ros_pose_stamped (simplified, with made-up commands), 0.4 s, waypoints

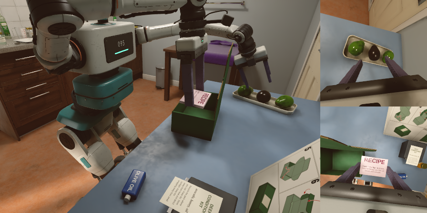R 511 -168 205, 14 -1 -99, -5 -100 1, 99. L 718 289 116, 44 26 -86, 89 2 46, 87. Base. Camera 610 -674 438, -34 81 -48, 92 39 1
right_pose: {position: {x: 0.5108, y: -0.1681, z: 0.2051}, orientation: {x: 0.997, y: -0.024, z: 0.069, w: 0.006}}
right_gripper: {position: 0.0994}
left_pose: {position: {x: 0.7177, y: 0.2892, z: 0.1161}, orientation: {x: 0.653, y: 0.710, z: 0.255, w: 0.075}}
left_gripper: {position: 0.0865}
base: {forward: 0.0000, left: 0.0000, turn_left: 0.000}

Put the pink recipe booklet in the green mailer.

right_pose: {position: {x: 0.5205, y: -0.0384, z: 0.1298}, orientation: {x: 0.996, y: 0.002, z: 0.085, w: -0.001}}
right_gripper: {position: 0.0972}
left_pose: {position: {x: 0.7172, y: 0.2896, z: 0.1158}, orientation: {x: 0.653, y: 0.708, z: 0.256, w: 0.076}}
